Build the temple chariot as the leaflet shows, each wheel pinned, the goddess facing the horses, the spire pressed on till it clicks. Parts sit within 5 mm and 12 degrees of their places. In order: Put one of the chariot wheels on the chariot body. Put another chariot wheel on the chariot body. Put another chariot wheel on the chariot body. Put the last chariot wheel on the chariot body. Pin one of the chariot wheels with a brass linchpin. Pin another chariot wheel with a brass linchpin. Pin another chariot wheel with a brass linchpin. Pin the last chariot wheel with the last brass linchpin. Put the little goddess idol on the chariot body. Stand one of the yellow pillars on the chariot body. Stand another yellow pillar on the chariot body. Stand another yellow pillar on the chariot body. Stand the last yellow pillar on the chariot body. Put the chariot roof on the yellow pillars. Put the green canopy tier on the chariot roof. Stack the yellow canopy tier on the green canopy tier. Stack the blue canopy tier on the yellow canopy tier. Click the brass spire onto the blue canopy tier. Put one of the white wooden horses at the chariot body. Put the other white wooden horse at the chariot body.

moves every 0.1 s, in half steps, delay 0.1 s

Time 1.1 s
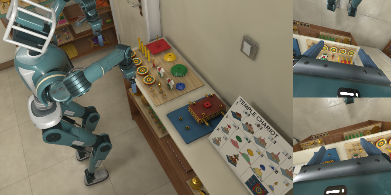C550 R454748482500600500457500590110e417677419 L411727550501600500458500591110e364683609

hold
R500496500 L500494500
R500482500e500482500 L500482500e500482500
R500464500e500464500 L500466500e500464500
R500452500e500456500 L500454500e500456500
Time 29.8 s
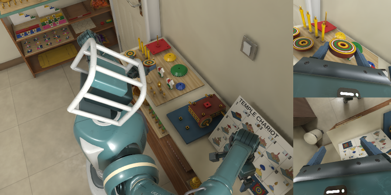C550 R553728347500600500470500595110e508656290 L479780552557534575582488444078e407699515

L584458422460482505500
L583464420458482506500
L586468417456482506500
L584476417459482508500
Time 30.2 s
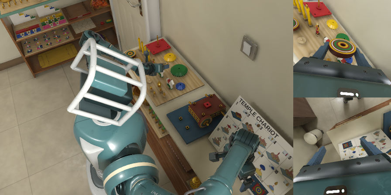C550 R553728347500600500470500595110e508656290 L497771535544558568589477461078e408701515

L586478415457480508500
L586482415457480508500e610568512
L588484414458480506500e621560501
L590486414458480506500e626554489
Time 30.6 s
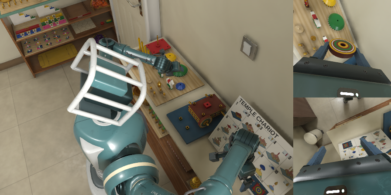C550 R553728347500600500470500595110e508656290 L517766517532580551595474483078e427716519

L589494412459482508500e626548476
L593494411458482506500e624536466
L593496411458480506500
L592500409458480506500
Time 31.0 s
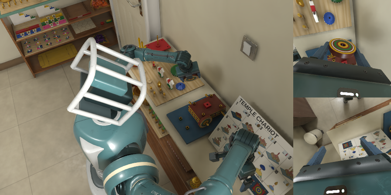C550 R553728347500600500470500595110e508656290 L537764497521594528597477505078e454726514

L590506409458482506500
L594512408458480506500
L595518410458480506500
L593526411458480506500
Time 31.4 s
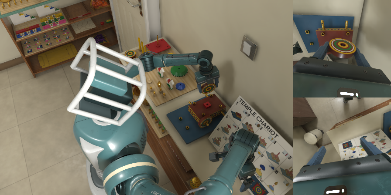C550 R553728347501600500470500595110e508656290 L557766478513599500596487526078e477731502

L588538414460480505500
L578552423466482504500
L563566438473486501500
L542568459484492501500
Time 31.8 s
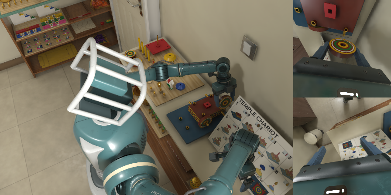C550 R553728347501600500470500595110e508656290 L574775459510596474592501540078e493733485

L524562476
L511554488
L505550494
L503548495
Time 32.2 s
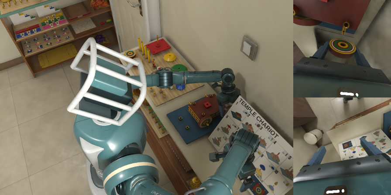C550 R553728347500600500470500595110e508656290 L579788454511595469591503542078e498736476

L503544495
L503530495
L501520498
hold
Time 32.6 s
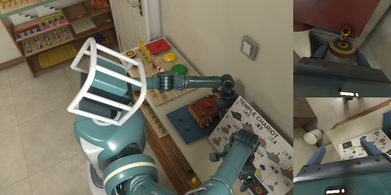C550 R553728347500600500470500595110e508656289 L580796453511595470591503542078e498738472

L500502500
hold
hold
L498502501505500503500
L494506502514500506500
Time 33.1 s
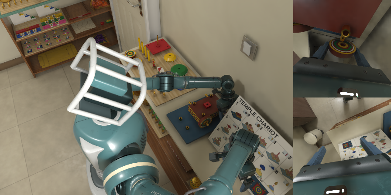C550 R553728347500600500470500595110e508656289 L580796453511595470591503542078e499738472

L492508502522500510500
L490508503522500512500
L492506507520500511500
L492504509514502506500
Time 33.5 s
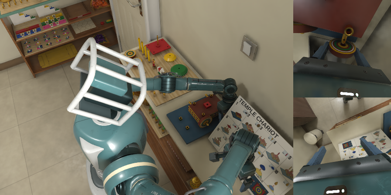C550 R553728347500600500470500595110e508656289 L578798454503599484590504542078e501736468

L495500510509500504500
L493500510505500503500
L495500510502500501500
L495500510502500501500
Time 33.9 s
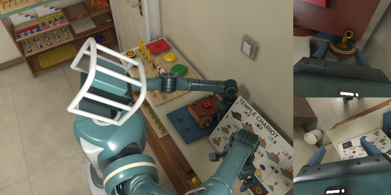C550 R553728347500600500470500595110e508656289 L577798456501600491591503542078e502736467

L495500512
L495500512
L495500510
L495500510
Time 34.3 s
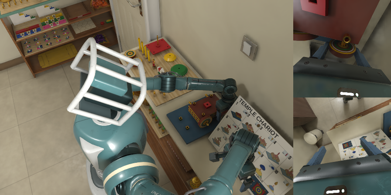C550 R553728347500600500470500595110e508656289 L576798458500600492590503542078e501736469

L495500510
L495500510
L495500510
L496498509
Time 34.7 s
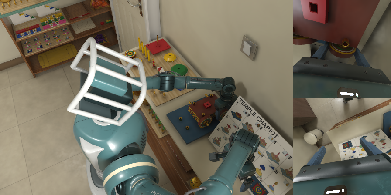C550 R553728347500600500470500595110e508656289 L574798460500600492590503542078e499737471

L496498509
L496498509
L496500507
hold
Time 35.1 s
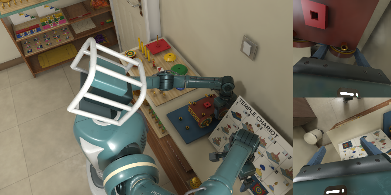C550 R553728347500600500470500595110e508656289 L574798462500600492590503542078e499737473

hold
hold
hold
hold
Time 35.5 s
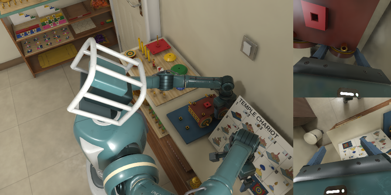C550 R553728347500600500470500595110e508656289 L573798462500600492590504542078e498737473

hold
hold
hold
hold
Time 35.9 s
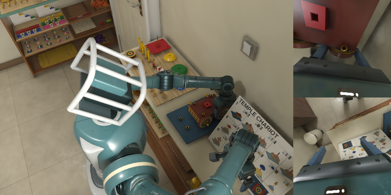C550 R553728347500600500470500595110e508656289 L573798462500600492590503542078e498737473

L500500500500500500511
hold
hold
hold
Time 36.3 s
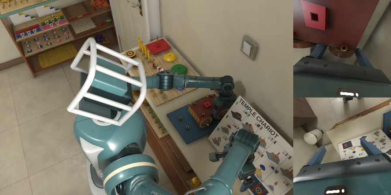C550 R553728347500600500470500595110e508656289 L573798462500600492590503542089e498737473

hold
L501486498
L503466495e503482512
L505454494
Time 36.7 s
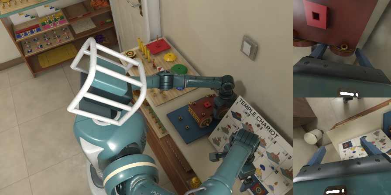C550 R553728347500600500470500595110e508656289 L574796462500600491590503542089e498737473

L501454498
L486454502
L462450513498500499500
L437452527496502493500
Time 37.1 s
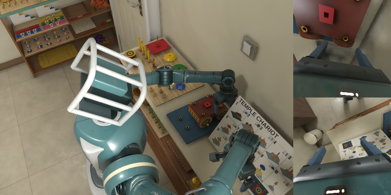C550 R553728347500600500470500595110e508656289 L572786462500600492590503542089e498733477

L418462540494504487500
L407472552494504485500
L400480558496502485500
L400488564499500484500
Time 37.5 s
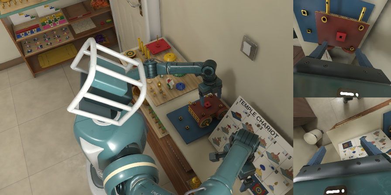C550 R553728347500600500470500595110e508656289 L554778471510599488591496540089e480738496

L401492568504500484500
L400496573508498485500
L405498575513498486500
L406500579517498487500
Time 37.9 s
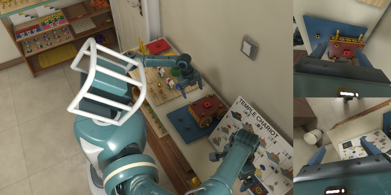C550 R553728347500600500470500595110e508656289 L532777486522597492590483541089e453736511

L409502580519496488500
L412506584524496491500
L413506590529498494500
L412508592532498497500
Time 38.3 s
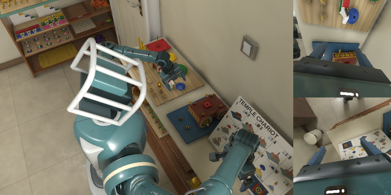C550 R553728347500600500470500595110e508656289 L512778504531595508586468539089e425721518

L415510593535498500500
L416510597538500503500
L418510597541504505500e465426481
L418512599544506508500
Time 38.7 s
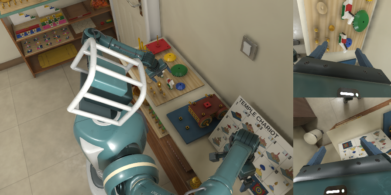C550 R553728347500600500470500595110e508656289 L493779525531589534587459529089e411698516

L421514602545506512500
L422516606549508517500
L424516605550510521500
L430516603550512523500
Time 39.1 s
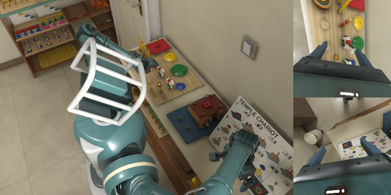C550 R553728347500600500470500595110e508656289 L476783547525575561592462509089e407689513

L436516602548514524500
L442518596547514526500
L446520593546514528500
L453522582541514526500
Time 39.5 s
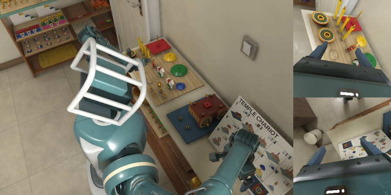C550 R553728347500600500470500595110e508656289 L462786568521554581597480488089e409693514

L460524572534514524500
L469526559523510516500
L478528546513504509500
L485524534
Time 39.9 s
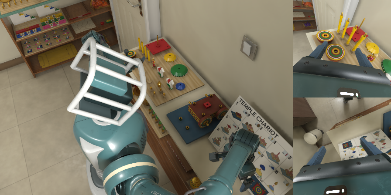C550 R553728347500600500470500595110e508656289 L454792583522538590597499477089e411702516

L491516519
L496508509500500500500
L499504502
hold
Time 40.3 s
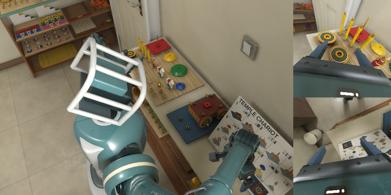C550 R553728347500600500470500595110e508656289 L453795587522538590597500476089e412707517

hold
L499516502501500502500
L498534507503500503500
L499540504
L498534501
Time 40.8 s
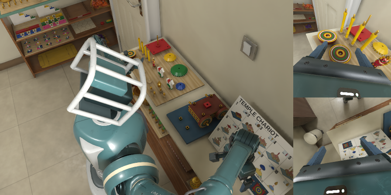C550 R553728347500600500470500595110e508656289 L452798588522537590597502476089e413711517

L498524499
L500514500
L500508500
hold
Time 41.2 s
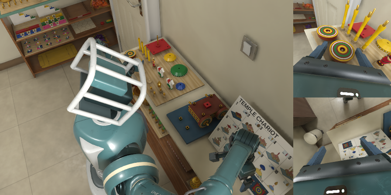C550 R553728347500600500470500595110e508656289 L452804588522537591597502476089e414716517

hold
L500500500500500500481
hold
hold
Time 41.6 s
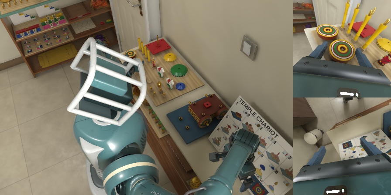C550 R553728347500600500470500595110e508656289 L452804588522537591597502476087e414716517

hold
hold
hold
L500480500
L503460495
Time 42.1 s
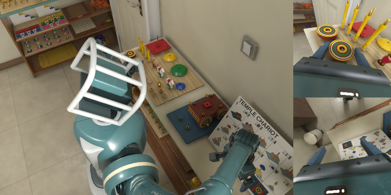C550 R553728347500600500470500595110e508656289 L452804588522537590597502476079e414716517

L510436483493500498500
L519424465486498496500
L533420442475496493500
L546426422466496491500
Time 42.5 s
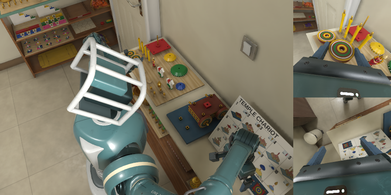C550 R553728347500600500470500595110e508656290 L454792584521541589597499477079e412703517

L557436411461494488500
L567448406461494488500e484442480
L574458404459494489500
L581464404459494489500
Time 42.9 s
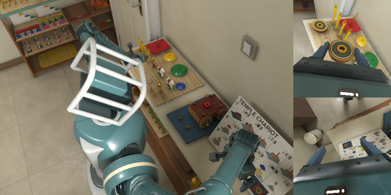C550 R553728347500600500470500595110e508656290 L465778566521561576598487484079e408685512

L585472405459494489500
L589478410461494488500
L593486413461494486500
L596490416459494487500
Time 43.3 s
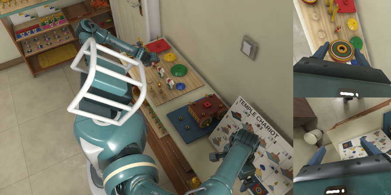C550 R553728347500600500470500595110e508656290 L483772546523579556597475495079e409684512

L600494421459494489500
L602500427461492488500
L605508432461492488500e562656511
L609514437461492488500e580644498
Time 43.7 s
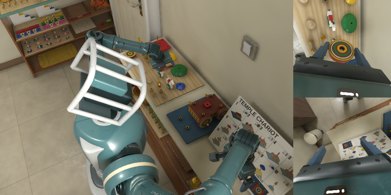C550 R553728347500600500470500595110e508656290 L505771528528591532594468509079e416707518

L610520441461494488500e589618485
L611528445461492486500e595596475
L611538451461492486500
L608548454461492488500
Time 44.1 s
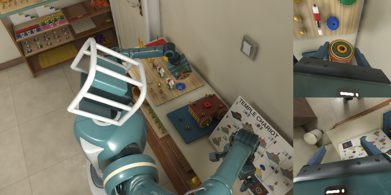C550 R553728347501600500470500595110e508656289 L529775515535593506590465524079e435734515

L593558463466494489500
L577564472473494491500
L553560481486496494500
L532548489495498497500
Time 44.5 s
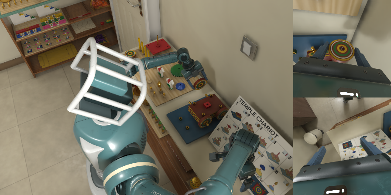C550 R553728347500600500470500595110e508656290 L550787506542589483587467537079e452746507

L515534496499498498500
L508520498
hold
hold
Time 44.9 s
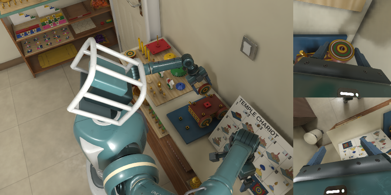C550 R553728347500600500470500595110e508656290 L555794504543588482586466539079e456749503

hold
hold
L500502500
L499504498
L499508496
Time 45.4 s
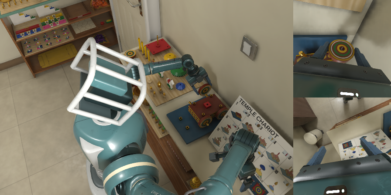C550 R553728347500600500470500595110e508656290 L555795504543588482586466539079e456749503

L499510496
L499510496498500499500
L499510496
L501510496
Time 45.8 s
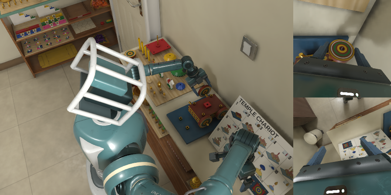C550 R553728347500600500470500595110e508656290 L554797503544588481585466539079e456750503

L501508496
L498508494
L500508494
L502508491
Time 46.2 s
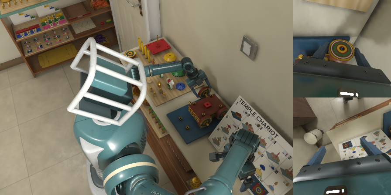C550 R553728347500600500470500595110e508656290 L554799502544588481585466539079e455751502

L502504491
L504500491
L504500491
L505500490
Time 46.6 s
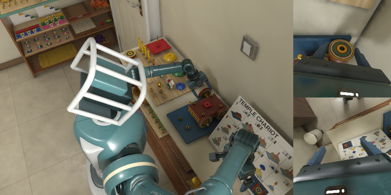C550 R553728347500600500470500595110e508656290 L555800500544588481585466539079e456751502

L505500490
L505500490
L503500489
L503500489
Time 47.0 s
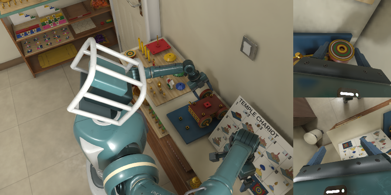C550 R553728347500600500470500595110e508656290 L556800499544588481585466539079e457752501

L505502488
L505502488
L504502491
L504502491498500501500
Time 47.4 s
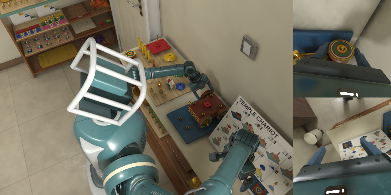C550 R553728347500600500470500595110e508656290 L557800496544588481585466539079e457752500

L505502488
L505502488
L503502489
L504502491
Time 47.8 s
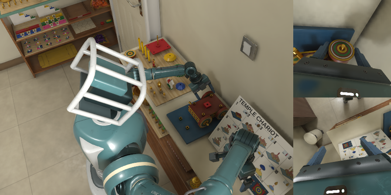C550 R553728347500600500470500595110e508656290 L558800494544588481585466540079e458753500

hold
hold
hold
L499502498500500500511
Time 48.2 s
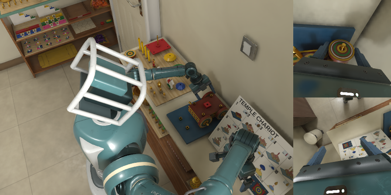C550 R553728347500600500470500595110e508656290 L558800493544588481585466540079e459753499

hold
hold
hold
L493488506
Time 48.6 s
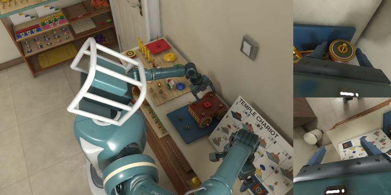C550 R553728347500600500470500595110e508656289 L558800493544588481585466540090e459753499

L484470515
L470454525
L455442532502500501500
L436440539512502507500
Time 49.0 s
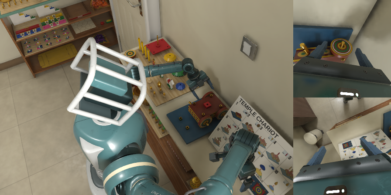C550 R553728347500600500470500595110e508656290 L554793497544588481585466540090e455751502

L414440550529502513500
L400446558540502517500
L389454563545502520500
L386464568548502522500
